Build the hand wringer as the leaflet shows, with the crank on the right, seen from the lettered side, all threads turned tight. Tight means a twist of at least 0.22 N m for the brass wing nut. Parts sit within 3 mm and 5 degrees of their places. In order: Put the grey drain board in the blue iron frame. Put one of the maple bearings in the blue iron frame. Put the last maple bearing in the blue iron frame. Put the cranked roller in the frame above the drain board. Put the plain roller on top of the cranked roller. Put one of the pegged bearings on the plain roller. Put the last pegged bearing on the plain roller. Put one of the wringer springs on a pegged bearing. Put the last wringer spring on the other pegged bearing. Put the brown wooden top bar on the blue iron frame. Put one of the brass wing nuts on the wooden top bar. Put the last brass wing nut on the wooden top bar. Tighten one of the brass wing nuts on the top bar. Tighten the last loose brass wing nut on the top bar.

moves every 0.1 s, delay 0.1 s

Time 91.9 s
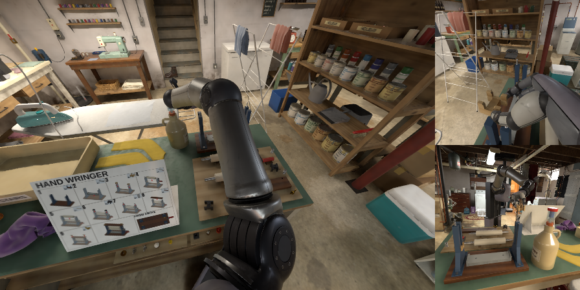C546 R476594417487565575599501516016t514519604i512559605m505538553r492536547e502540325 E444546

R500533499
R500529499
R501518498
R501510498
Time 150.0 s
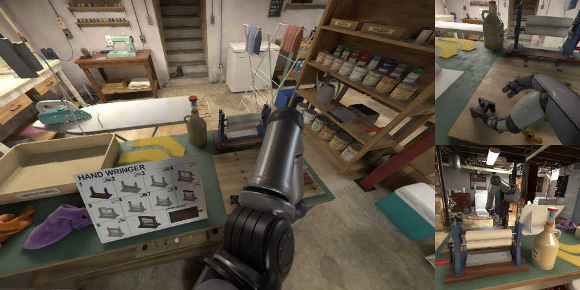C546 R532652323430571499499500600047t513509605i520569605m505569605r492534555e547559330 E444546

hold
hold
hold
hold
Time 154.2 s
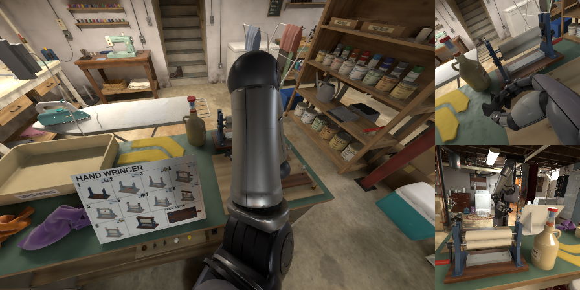C546 R517613353413541528541529587027t512520604i520559605m505560605r492536547e514524315 E444546

R489467551489523498500
R489469551490523495500
R489471551492522491500
R489473551493522488500e475495478
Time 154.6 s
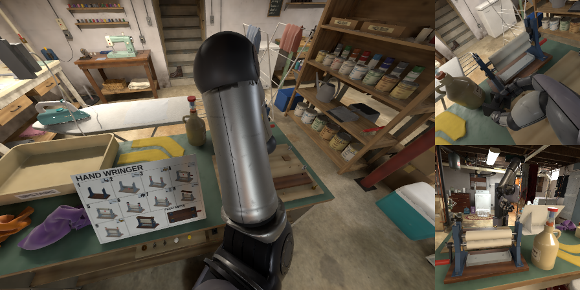C546 R514604369421545542560539570027t512520604i520559605m505560605r492536547e502517303 E444546

R489475550495521485500e482498486
R488476550496520483500t503513497e493499494
R488478549498519482500e498502504
R488479550500519481500e497508512
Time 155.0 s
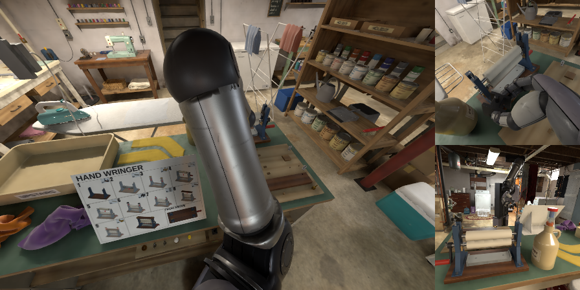C546 R511597386440559554579533552027t512520604i520559605m505560605r492536547e495516298 E444546

R489481550501519481500e490516520
R488484551501518482500e484525527
R487487551501516483500e483531532
R487491551501514485500e487536536
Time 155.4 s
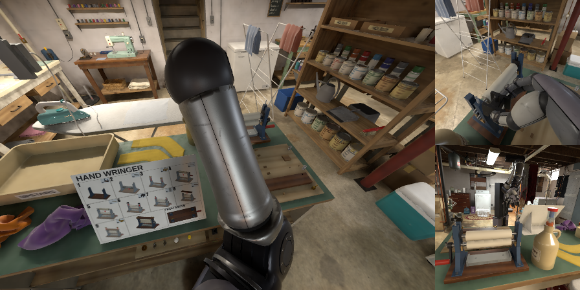C546 R508591403465568564593515534027t513520604i520559605m505560605r492536547e494520302 E444546

R489497546502510489500
R492502540502507493500
R495507532
R497511524501501498500
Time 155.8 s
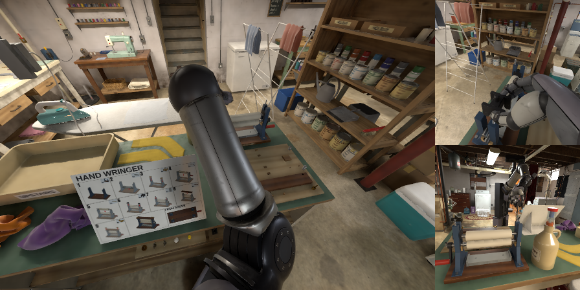C546 R505590418483572568597502522027t513519604i520559605m505559605r492536547e491531313 E444546

R498519515
R499527507
R500531502
R500530499
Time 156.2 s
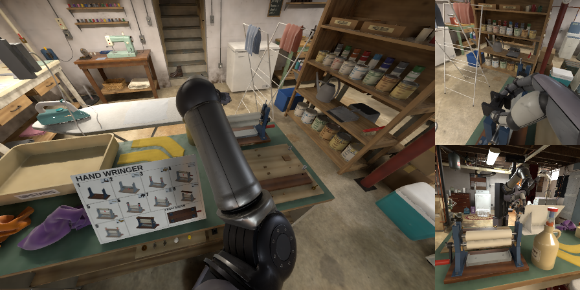C546 R504596425485572568598500521027t513519604i520559605m505559605r492536547e490538319 E444546

R500521498
hold
hold
hold
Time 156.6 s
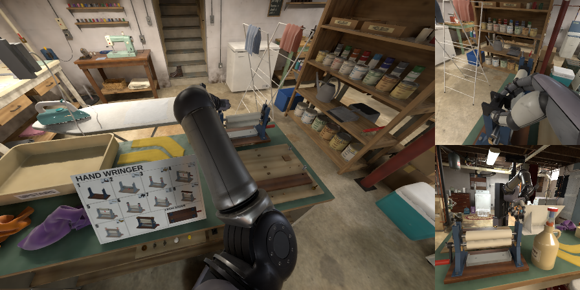C546 R504604425485571568598500521027t513519604i520559605m505559605r492536547e488543320 E444546

Rt500514497
hold
hold
hold
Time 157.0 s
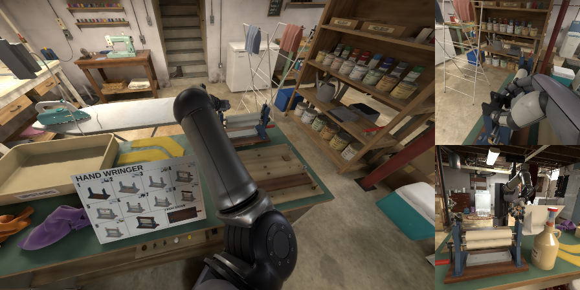C546 R504604425485571568598500521027t512519604i520559605m505560605r492536547e487543321 E444546

hold
R501497497
hold
hold
hold
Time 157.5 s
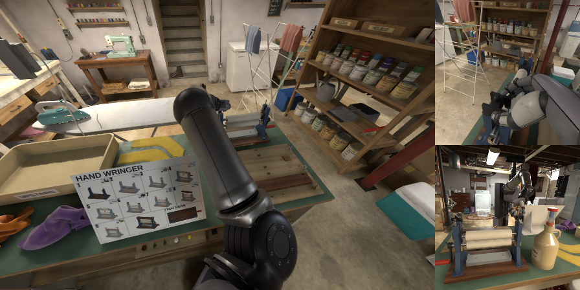C546 R504604425485571568598500521027t512520604i520559605m505560605r492536547e487543320 E444546

hold
R500501499502501501500t503514497
R500504498503502502500
R500505498
R500505498
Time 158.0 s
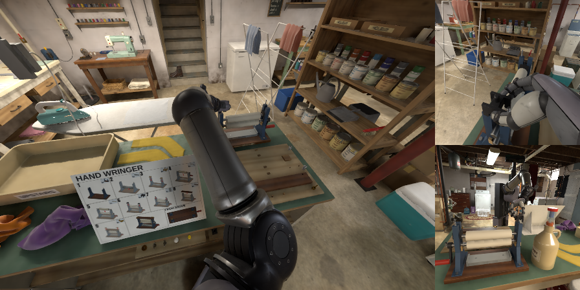C546 R505605425485570570598501520027t513520604i520559605m505560605r492536547e487544320 E444546

R500505498
R500505498
R500505498
R500505498
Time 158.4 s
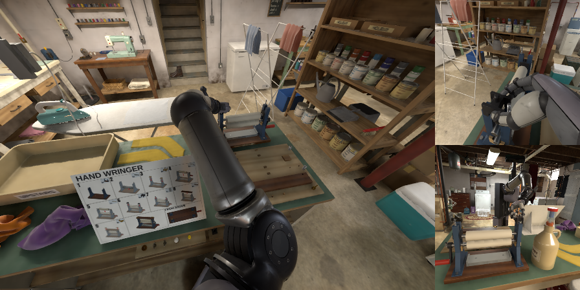C546 R505607425485569570598501520027t513520604i520559605m505560605r492536547e485545321 E444546

R500505499
R500505499
R500505499
R500505498
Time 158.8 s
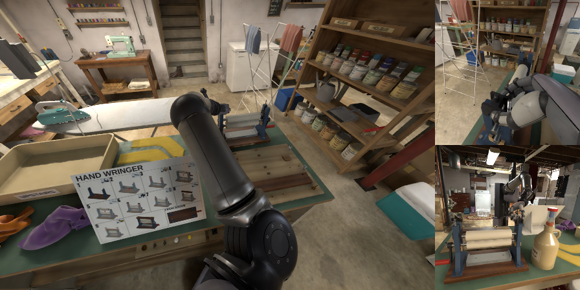C546 R505609425485569570598501520027t513520604i520559605m505560605r492536547e485547321 E444546

hold
hold
hold
hold
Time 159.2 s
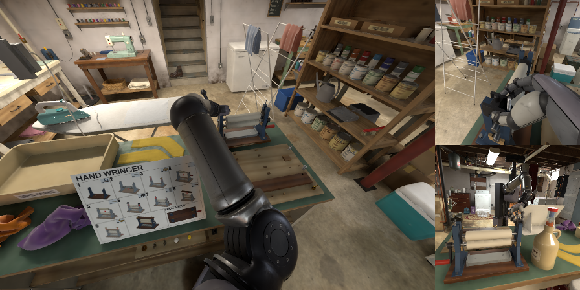C546 R505611425485569570598501520027t513520604i520559605m505560605r492536547e484548321 E444546

hold
R500505498501500500500
R500512498
R501519498
R500522499
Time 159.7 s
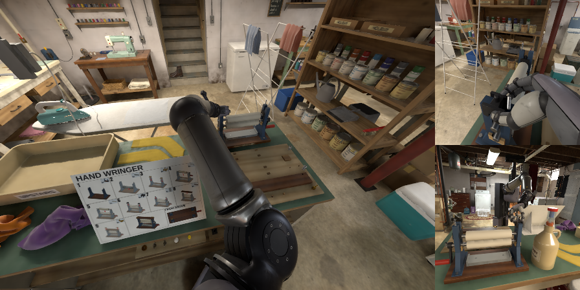C546 R504612425485569571598501520027t513520604i520559605m505560605r492536547e484549322 E444546

R500520498501499500500t501514497i500493499m499493498e491520503
R500517498e491519502
R500513498e492516500
R500510498e495513501
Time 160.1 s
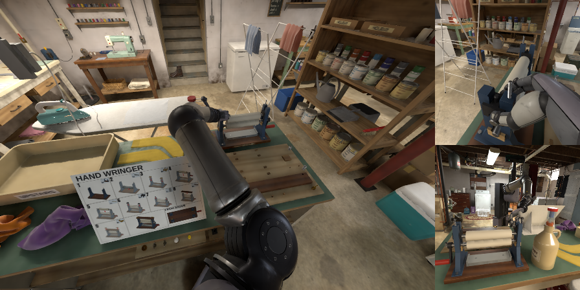C546 R504619425485569571598501520027t513520605i520559605m505559605r492536547e481555322 E444546

Re497509502
R501503498t501510498i499495499m500495499
R500500498t500504500i500498500m500498500
Rt500499500i500501500m500501500
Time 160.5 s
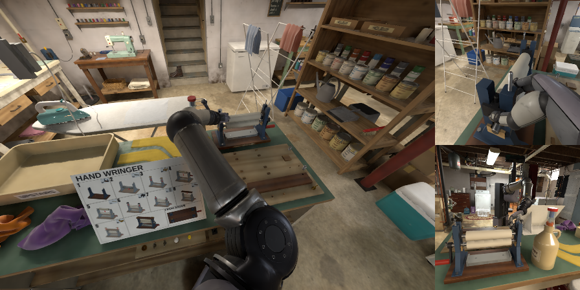C546 R505622425485568571598501521027t513519605i521559605m504559605r492536547e480558322 E444546

R500499499t500498500i500502500m500502500
Rt500497500i500504500m500503500
Rt500496500i500504500m500504500
Rt500493500i500506500m500506500r500499504
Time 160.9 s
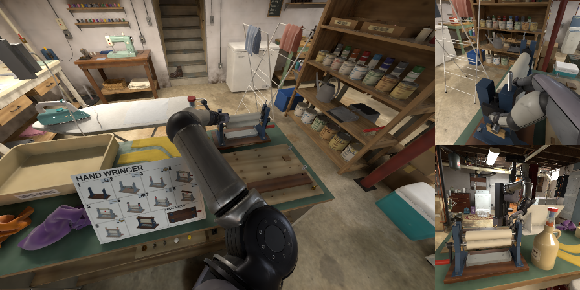C546 R504622425484568571598501521032t513517605i520562605m505562605r492536547e479558322 E444546

Rt500495500
Rr500499504
Rm501502500r500499505
hold
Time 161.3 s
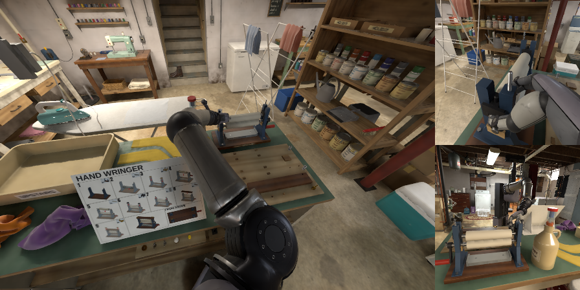C546 R505622425484568571598501520043t512511605i521567605m505567605r492535550e480558322 E444546

Rr500499504
Ri499500500
hold
hold
R502494494m500502501
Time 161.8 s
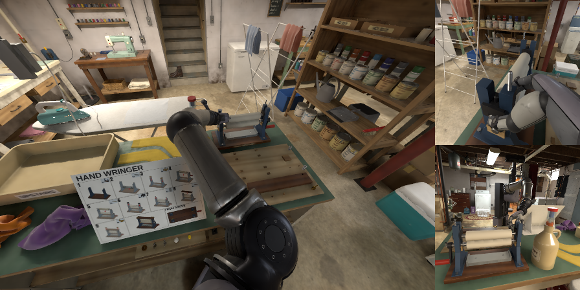C546 R505622425485568571598501520044t512511605i520567605m505567605r492534555e480558322 E444546

R503488488
R504482481
R506478477t500505500i500496500m500495500
R508481478499500500500i500495500
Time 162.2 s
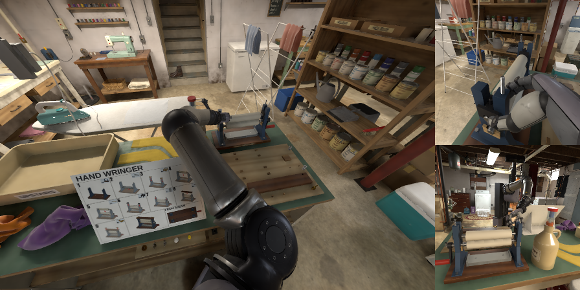C546 R505619421484568571598501521044t512511605i520567605m505569606r492534555e478555320 E444546

R511487481t500505500i500495500m500494500
R519496484497501501500i500498499m500498499
R527505487496501502500t501511498i500494499m500494498r500500499
R538516488495503503500t500505499i500497500m500497499r500501500
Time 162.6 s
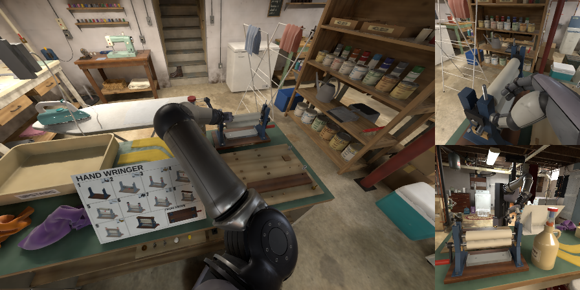C546 R509616416484570570598502520034t513516605i520562605m505563605r492534555e476550317 E444546

R547525489495503503500t501513497i500494499m500493498r500500498
R556531489495504503500t500496501i500502501m500501501r500500501
R560532489496504503500
R564531488497505503500
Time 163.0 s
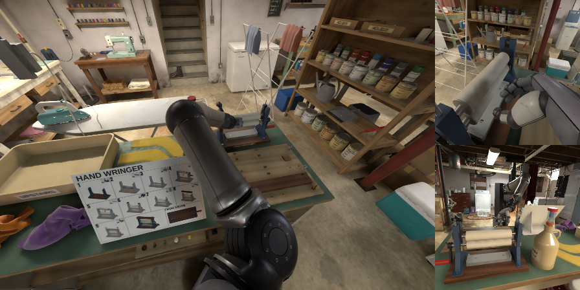C546 R524623413484573567598506517022t513524604i520559605m505558604r492534555e482550321 E444546

R565529487498505502500
R567527486498505502500
R567524485499505501500
R569521484500506501500
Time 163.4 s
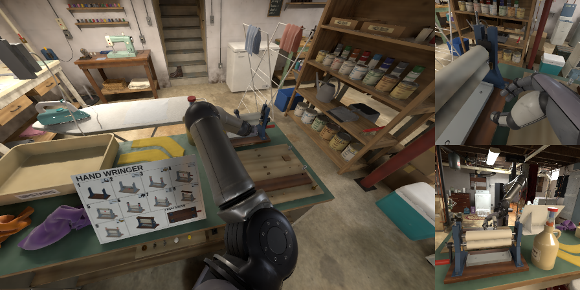C546 R544633409486574565599509511030t513518605i520561606m505561605r492534556e491555327 E444546

R569518484501506500500
R570514483502506499500
R570512482502505498500
R570510481503505498500e533525510
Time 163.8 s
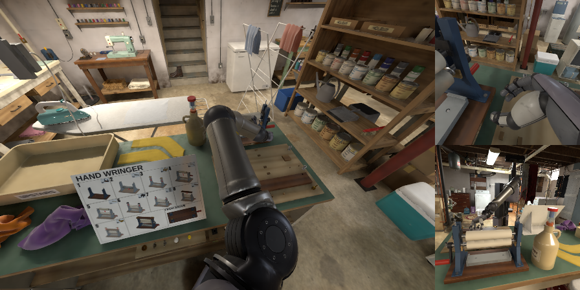C546 R566639405490574567599509505030t513518605i520561606m505561605r492534556e501560333 E444546

R569508481504505497500e535527509
R569507480504505496500e535529507
R567506481505505496500e538528505
R562507483504504496500e536528503
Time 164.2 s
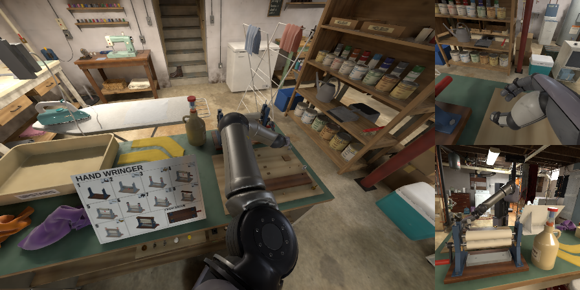C546 R588642400496571570600506500030t513518605i520561606m505561605r492534556e512568336 E444546

R555509486504504496500
R546513489504503496500
R537516492503503496500
R527519496502502497500
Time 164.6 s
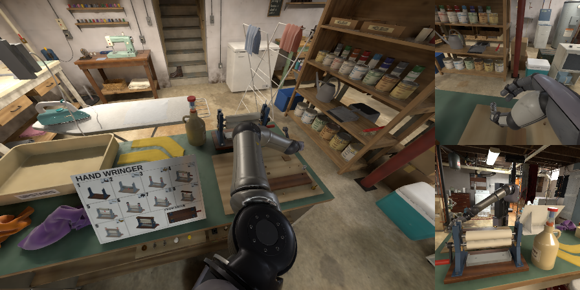C546 R605646396501568573600502497030t513518605i520561606m505561605r492534556e523577337 E444546

R517520499
R509515500501501499500
hold
hold
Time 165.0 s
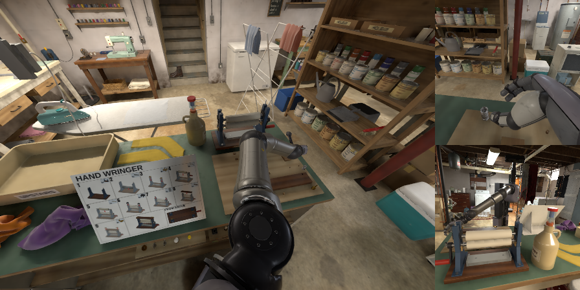C546 R611651396504567574600500495030t513518605i520561606m505561605r492534556e529584335 E444546

hold
hold
hold
hold
R499499500
R498499500
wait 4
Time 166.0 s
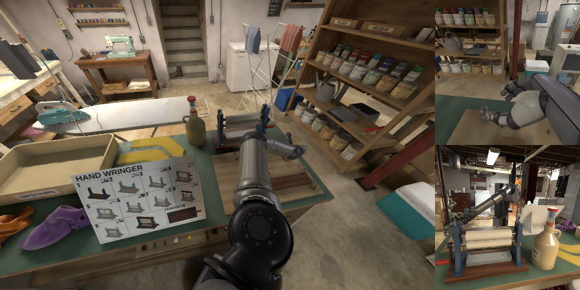C546 R611652396504567574600500495030t513518605i520561606m505561605r492534556e529585335 E444546

Rt500497500i500504500m500497498
Rt499488501i498513501m499486489
Rt500479500i497522500m499477474
Rt500476499i495521499m500479466
Rt500481497i495516497m501489471
hold
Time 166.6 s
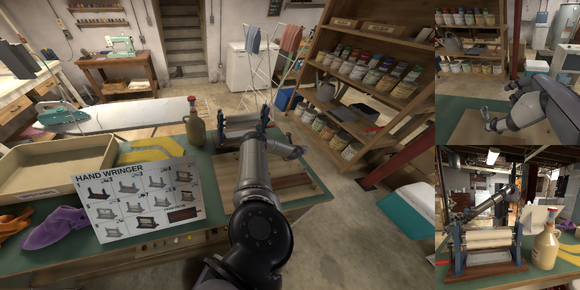C546 R611652396504567574600500495047t513500606i517581606m504539582r492534556e529585335 E444546

Rt500496499m500499493
Rm500500496
Rm500500497
hold
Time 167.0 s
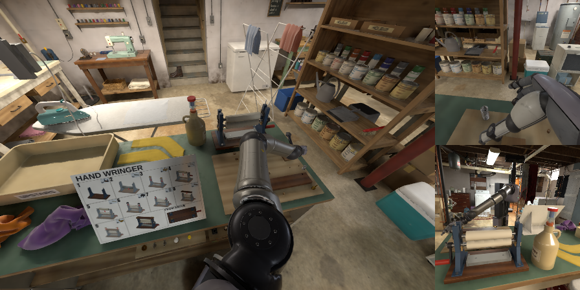C546 R611652396504567574600500495060t513489603i513588604m505536564r492534556e529585335 E444546

R499500500t500511501i499493501
R499502503i499488501
R499504505t500513501i500488501
R500505506t500512500i500492499
R500505506t500512500i500492499
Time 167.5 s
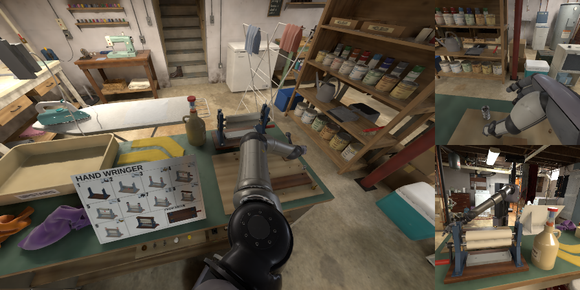C546 R611653397504567574600500495044t513500605i513577606m505536563r492534556e530586335 E444546

R500505506t500512500i500490500
R499505506t500510500i500488500
R499505506501500500500t500503500i500497500m500500499
R499505506t500498500i500498500
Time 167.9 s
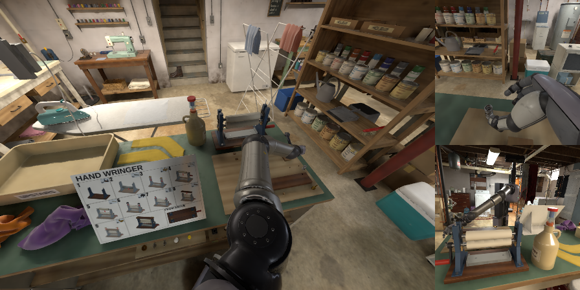C546 R612655399504567574600500495025t513514605i513566606m505536563r492534556e531588334 E444546

R499505506t500502500i500497500
R499505506t500502500
R499505507t500502500i500498500
R500505506t500503500i500497500
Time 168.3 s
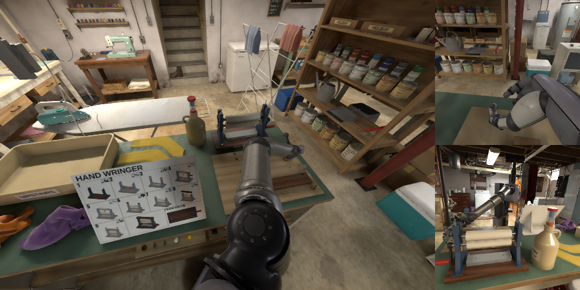C546 R611657401504567574600500495021t513515605i513562605m505536562r492534556e533590333 E444546

R500505506t500502500i500499500
R500506506
R499505507
R499504506t500505500i500495500
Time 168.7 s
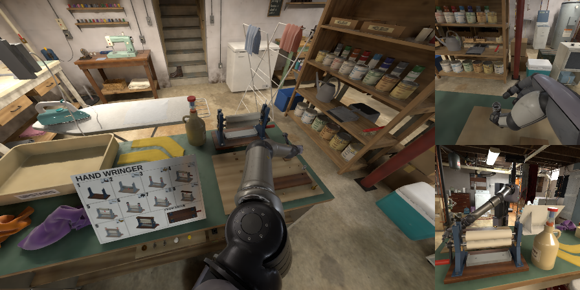C546 R612659403504567574600500495018t513517605i513561605m505536562r492534556e535593332 E444546

R499502504
R499501502t500505500i500494500
Rt500505500i500494500
Rt499505500i500494500
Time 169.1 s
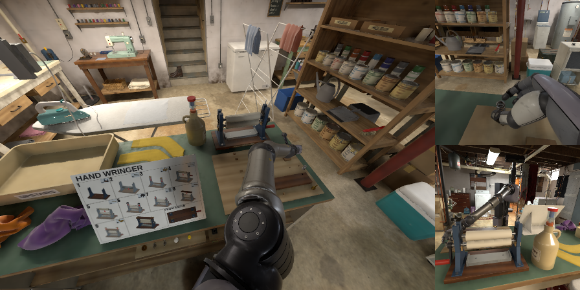C546 R612660405504567574600500495012t513522605i513556606m505536562r492534556e537595331 E444546

R499499499i500494500
Rt500505500i501494500
Rt500502499i500497499
Rt501506498i501494498r500500499
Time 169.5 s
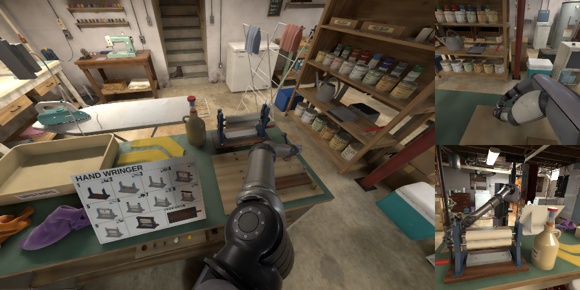C546 R612661405504567574600500495006t512525605i513551606m505536562r492534556e538595331 E444546

Rt501510497i502490496m500500498r500500497
Rt501513496i502488496m500500497
Ri502489496
Rm500500497r500500498
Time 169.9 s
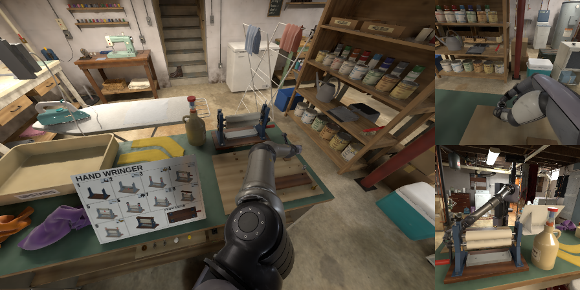C546 R612661405504567574600500495004t513527604i514549605m505536560r492534553e538595331 E444546

Rm500500497r500500498
Rr500500498
hold
Rt502511497m500500497r500500498
hold
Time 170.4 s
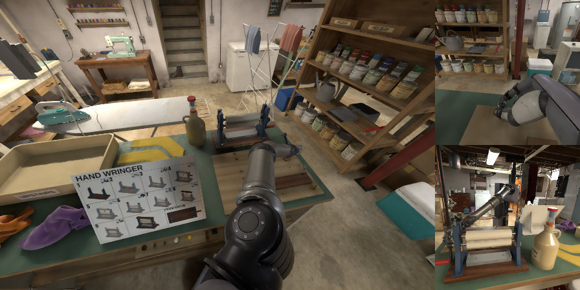C546 R612661405504567574600500495003t512527604i514549605m505536557r492534551e538595331 E444546

hold
R499492499m500501498r500501498
R499484499
R498474499
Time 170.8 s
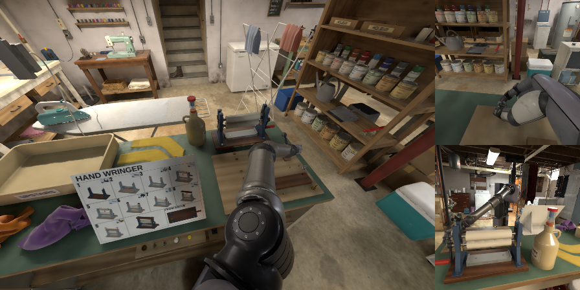C546 R612660405504567574600500495004t513527604i514549605m505537554r492534548e537595331 E444546

R496466499
R491456500500499500500r500501499
R484448502
R475443504500498500500
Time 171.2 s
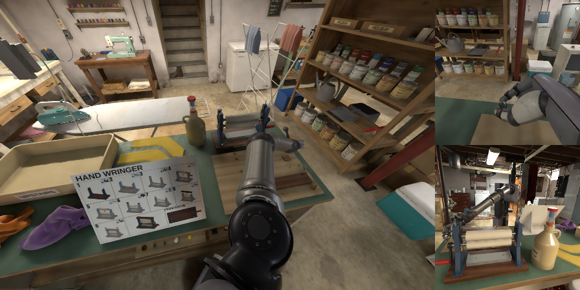C546 R610649406503567574600500495004t513527604i514549605m505538553r492535547e535585334 E444546

R467443506500497500500e470449505
R458444508501496500500e465452502
R452447510501496500500e461455498
R446451511501496500500
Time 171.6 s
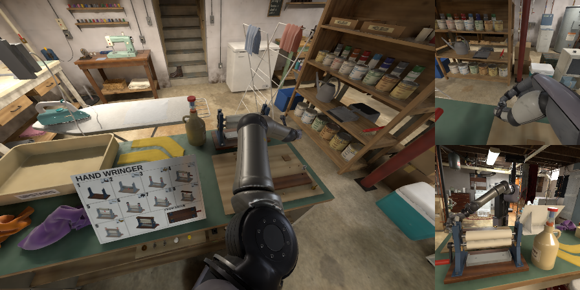C546 R600633408501567574600500499004t513527604i514549605m505538553r492536547e525569336 E444546

R442456512500495500500
R438461512500495500500
R436464513500494500500
R435467513500494500500
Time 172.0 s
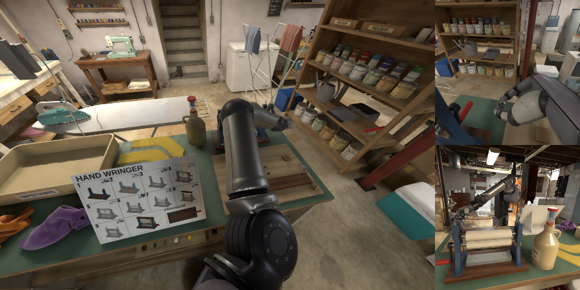C546 R582619412497567574600500504004t513527604i514549605m505538553r492536547e513556334 E444546

R433470514500494500500t502512496
R432473514500494500500
R431475514500494500500
R431477514500494500500
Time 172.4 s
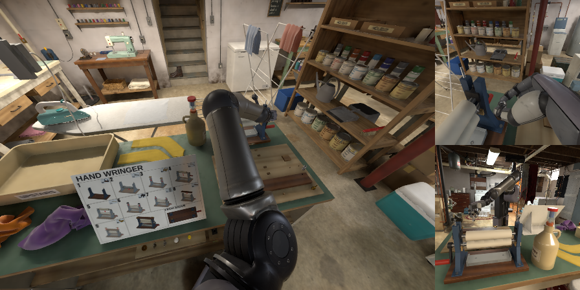C546 R561610416492567574599500510003t513527604i514549605m505538553r492536547e502548329 E444546

R430479514500494500500
R430481514500494500500
R429484514500495500500e479495487
R430487514500495500500e481498489
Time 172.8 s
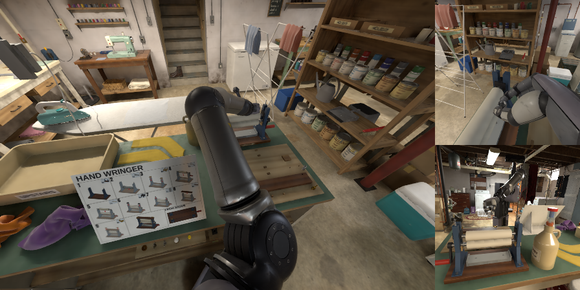C546 R539604421488567573599500517003t513528604i514549605m505538553r492536547e493544324 E444546

R431490514501496500500e483502492
R438494512500497500500e485506495
R446499510e486510498
R458505508500498500500e489513500
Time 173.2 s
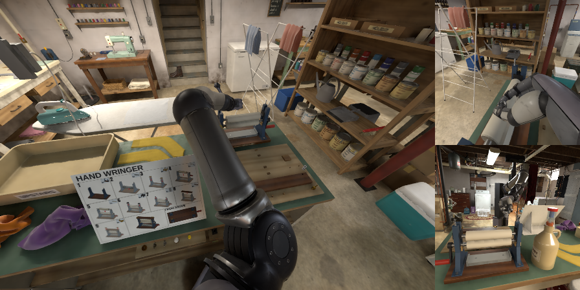C546 R518601425485567573598500520003t513528604i514550605m505538553r492536547e487543321 E444546

R468509505e491514502
R481509502
hold
hold
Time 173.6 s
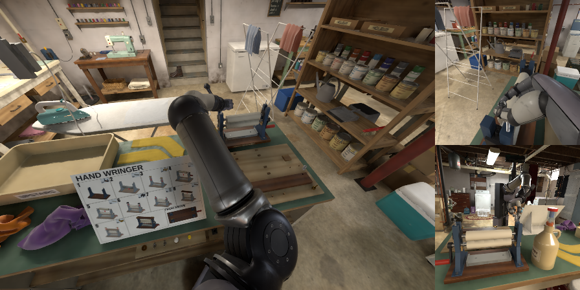C546 R508604427484567573598500522003t513528604i514550605m505538553r492536547e484547320 E444546

R499499499
hold
R500499499
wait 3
R501499498
hold
hold
